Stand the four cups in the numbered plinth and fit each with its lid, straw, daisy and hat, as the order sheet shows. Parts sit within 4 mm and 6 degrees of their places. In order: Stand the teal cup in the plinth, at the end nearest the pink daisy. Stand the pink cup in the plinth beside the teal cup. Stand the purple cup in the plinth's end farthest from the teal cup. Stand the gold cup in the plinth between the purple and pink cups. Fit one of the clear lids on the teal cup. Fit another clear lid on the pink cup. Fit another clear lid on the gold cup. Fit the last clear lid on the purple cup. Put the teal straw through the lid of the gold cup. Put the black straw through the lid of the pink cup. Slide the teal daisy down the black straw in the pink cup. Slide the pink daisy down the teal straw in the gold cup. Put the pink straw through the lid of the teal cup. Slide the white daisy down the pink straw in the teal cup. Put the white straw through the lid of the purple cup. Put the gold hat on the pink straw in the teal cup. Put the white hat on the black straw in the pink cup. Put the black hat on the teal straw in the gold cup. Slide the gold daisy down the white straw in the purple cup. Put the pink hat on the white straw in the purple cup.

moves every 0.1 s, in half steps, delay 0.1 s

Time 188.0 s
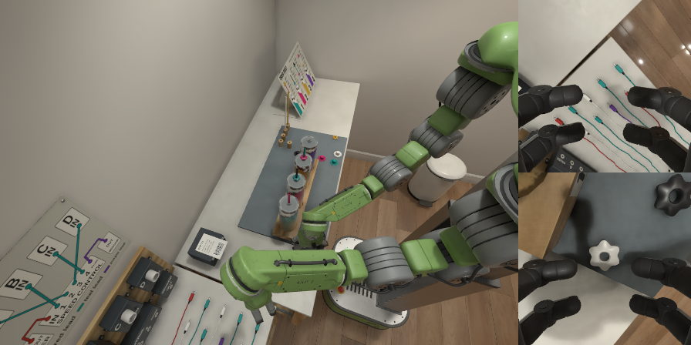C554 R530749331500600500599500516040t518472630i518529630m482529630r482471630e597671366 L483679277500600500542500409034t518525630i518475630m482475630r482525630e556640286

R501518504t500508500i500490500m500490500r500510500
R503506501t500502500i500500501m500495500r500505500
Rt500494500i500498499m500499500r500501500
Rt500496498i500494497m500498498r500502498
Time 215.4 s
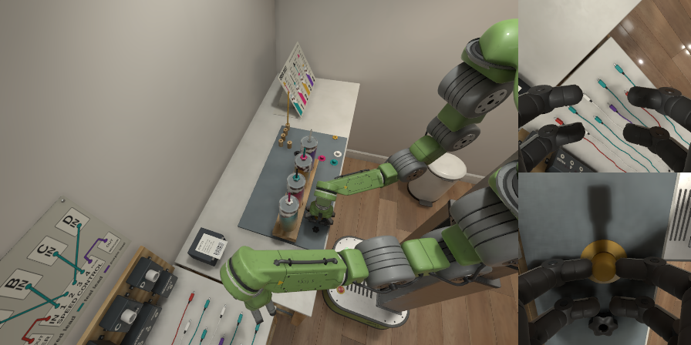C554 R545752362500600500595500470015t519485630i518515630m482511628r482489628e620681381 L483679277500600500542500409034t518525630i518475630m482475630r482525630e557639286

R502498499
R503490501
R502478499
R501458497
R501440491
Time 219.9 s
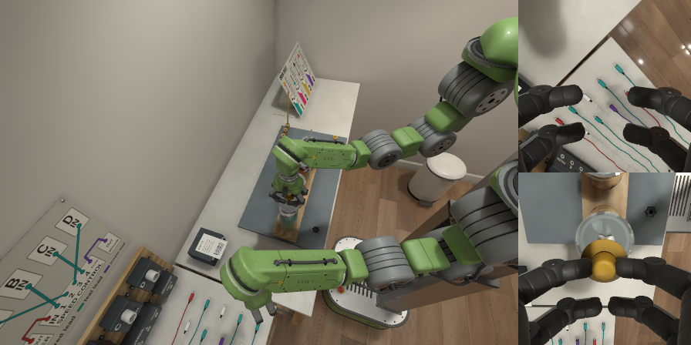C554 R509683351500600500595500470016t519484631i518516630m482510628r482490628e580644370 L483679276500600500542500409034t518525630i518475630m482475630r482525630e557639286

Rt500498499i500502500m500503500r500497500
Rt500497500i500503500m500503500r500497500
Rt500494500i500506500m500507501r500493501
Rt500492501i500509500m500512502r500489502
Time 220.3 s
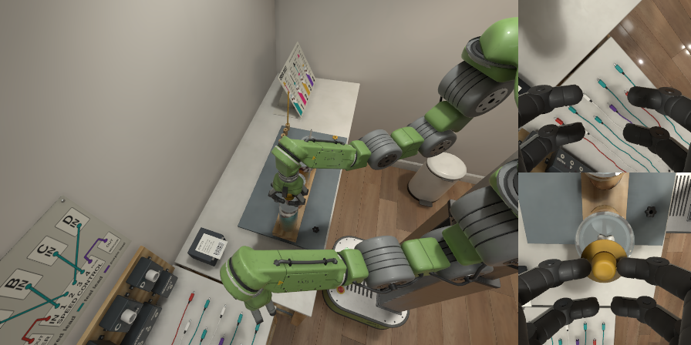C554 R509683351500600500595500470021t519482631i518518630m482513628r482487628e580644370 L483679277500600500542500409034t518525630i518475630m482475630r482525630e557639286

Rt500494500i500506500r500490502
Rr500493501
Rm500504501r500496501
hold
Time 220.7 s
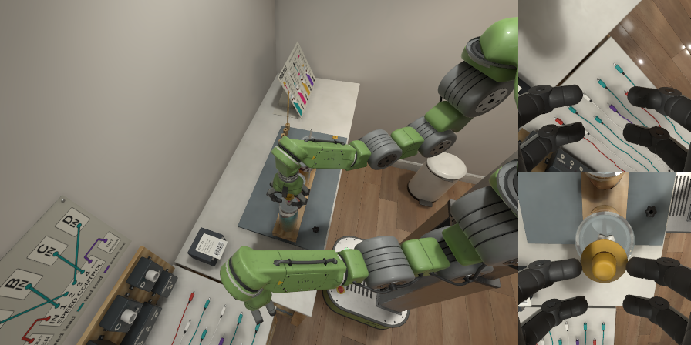C554 R509683351500600500595500470034t519475631i518525631m482524630r482476630e580644370 L483679276500600500542500409034t518525630i518475630m482475630r482525630e557639286

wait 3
Re498496501
hold
hold
R504496501
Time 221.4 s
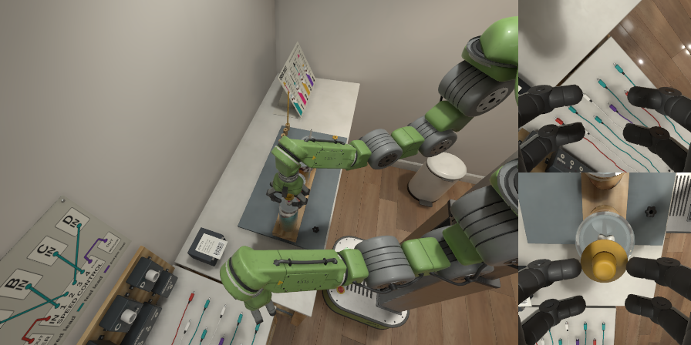C554 R509683351500600500595500470035t519474631i518525631m482525631r482475631e580643370 L483679276500600500542500409034t518525630i518475630m482475630r482525630e557639286

R504486501
R503478503
R502468514
R506462532499502503500
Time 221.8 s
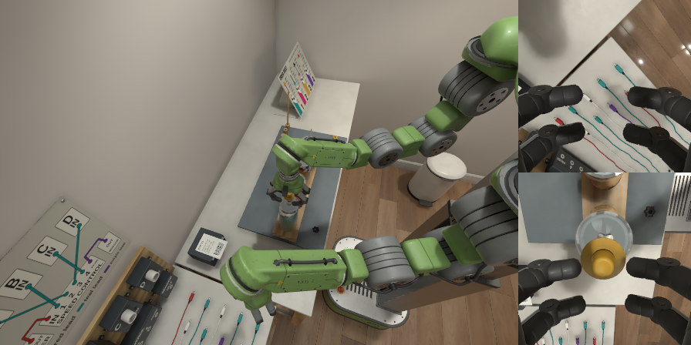C554 R509681351500600500595500470035t519474631i518525631m482525631r482475631e580642370 L483679276500600500542500409034t518525630i518475630m482475630r482525630e557639286

R509466560
R510474585498502501500
R512482603498504501500
R512490610
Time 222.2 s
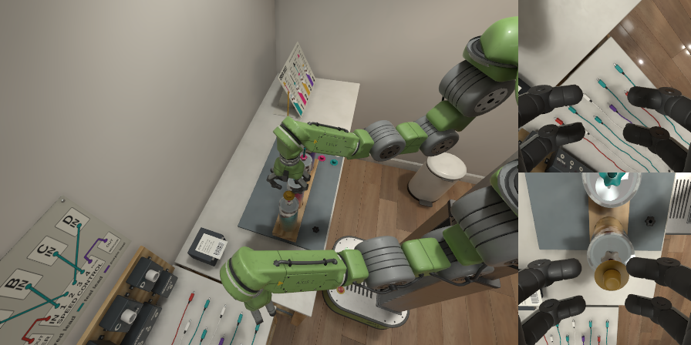C554 R510674365499600499595501468035t519475631i518525631m482525631r482475631e584637378 L483679276500600500542500409034t518525630i518475630m482475630r482525630e557639286

R513496611498502501500
R515500611498502501500
R515504611500504500500
R515506613500504500500
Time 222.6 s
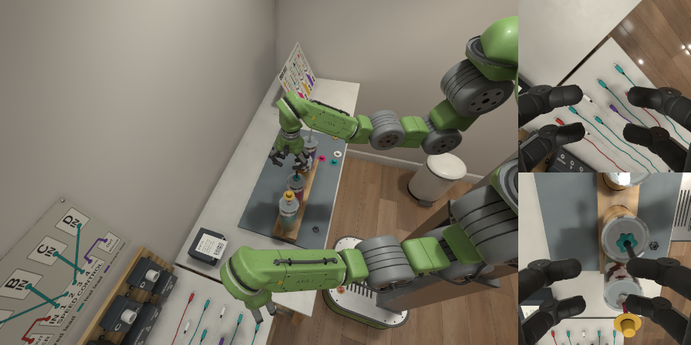C554 R512673385498600497594501467035t519475631i518525631m482525631r482475631e586637385 L483679277500600500542500409034t518525630i518475630m482475630r482525630e557639286

R515508613
R517510612498502501500
R517510612498504501500
R519512612499504503500
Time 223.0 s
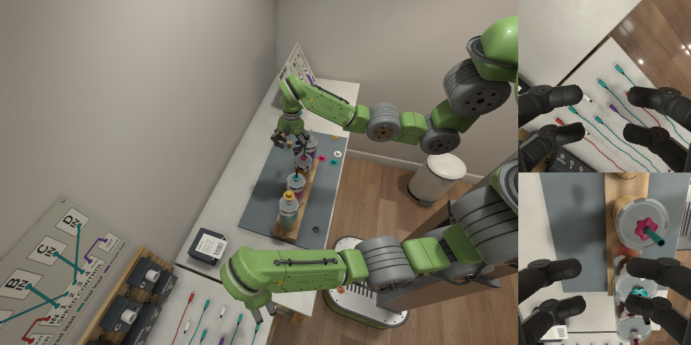C554 R515675412498600495593500464035t519475631i518525631m482525631r482475631e587637397 L483679277500600500542500409034t518525630i518475630m482475630r482525630e557639286

R522516608499504503500
R526520607499504503500
R529526604499504503500
R536532600497504503500
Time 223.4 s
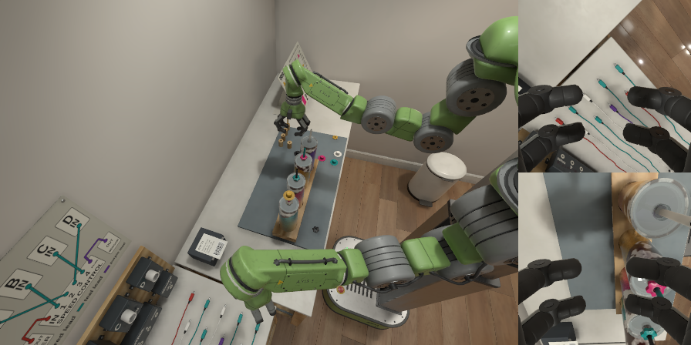C554 R519679435497600493592501461035t519475631i518525631m482525631r482475631e588639407 L483679277500600500542500409034t518525630i518475630m482475630r482525630e557639286

R548542592497504503500
R558548582497504503500
R569558564497506503500
R575562550497506503500
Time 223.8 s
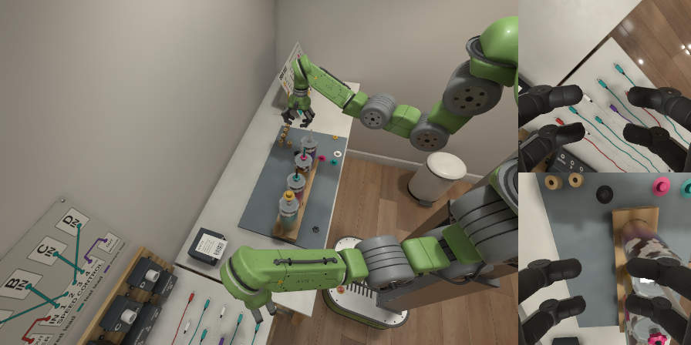C554 R528687451495599490591501459035t519475631i518525631m482525631r482475631e592643413 L483679277500600500542500409034t518525630i518475630m482475630r482525630e557639286

R582568534496504501500
R584568526496504501500
R585572517496504501500
R585574509496504501500
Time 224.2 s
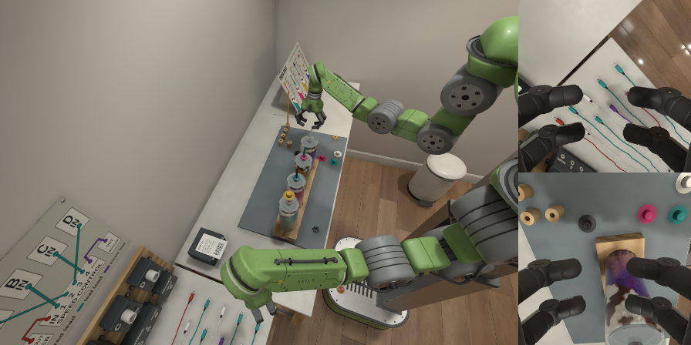C554 R544701460493599487590501456035t519475631i518525631m482525631r482475631e602651413 L483679277500600500542500409034t518525630i518475630m482475630r482525630e557639286

R585574502496504501500
R581574497498504501500
R579578491498504501500
R578580488496502501500
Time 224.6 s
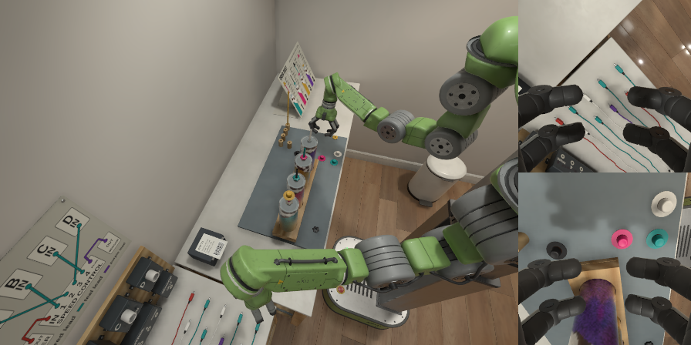C554 R561717461491598485588501453035t519475631i518525631m482525631r482475631e612660408 L483679277500600500542500409034t518525630i518475630m482475630r482525630e557639286

R574582481496502501500
R566582477498504501500
R553576475498504501500
R540564475498502501500
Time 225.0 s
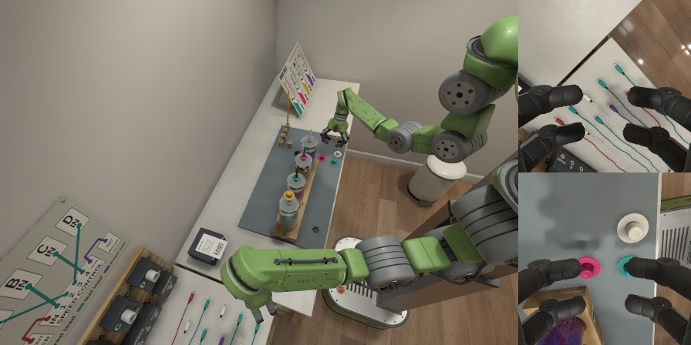C554 R577736456489598482587500451035t519475631i518525631m482525631r482475631e622669400 L483679277500600500542500409034t518525630i518475630m482475630r482525630e557639286

R525544479
R515526487
R508512493500500500500
hold
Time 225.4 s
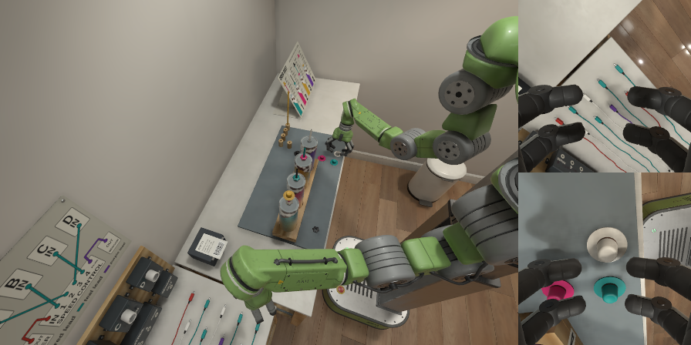C554 R582745453489598481587500451035t519475631i518525631m482525631r482475631e624671397 L483679277500600500542500409034t518525630i518475630m482475630r482525630e557639286

hold
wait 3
R500498500
hold
hold
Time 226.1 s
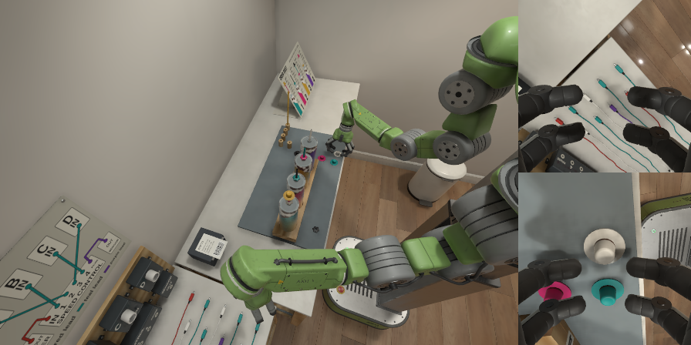C554 R582745453489598481587500451035t519475631i518525631m482525631r482475631e624671397 L483679277500600500542500409034t518525630i518475630m482475630r482525630e557639286

hold
R501516496t500507500i500494500m500494500r500505500
R498532494t500513500i500489500m500489500r500511500
R500530494t500512500i500488500m500488500r500512500
R501518497t500499499i500499499m500498499r500501499
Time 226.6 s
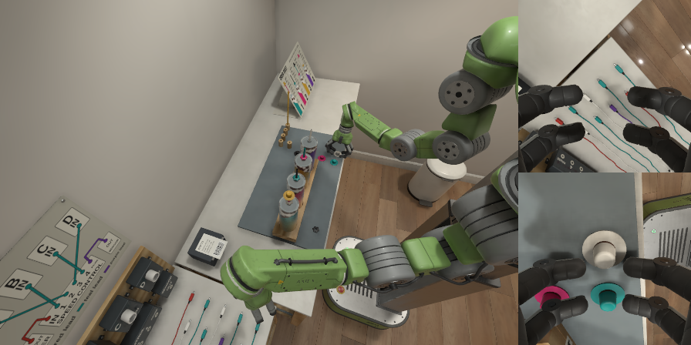C554 R582748452489598481587500451024t519481631i518521631m482521631r482479631e623672397 L483679277500600500542500409034t518525630i518475630m482475630r482525630e557639286

Rt500499498i500497497m500497497r500503497
hold
Rt500503499i500496499m500497499
Ri500497500m500497500r500503500
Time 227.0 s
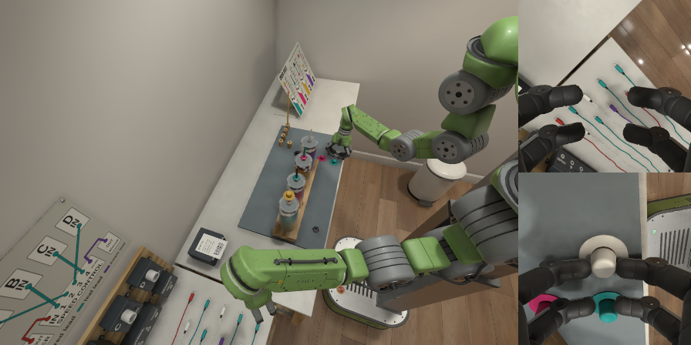C554 R582751452489598481587500451016t519483629i518516629m482515628r482485628e623672397 L483679277500600500542500409034t518525630i518475630m482475630r482525630e557639286

Rt500503500i500497500
Ri500496499m500498500
Rt500504499i500495498m500498499r500502500
Rr500502500
Ri500494498m500498500r500502500
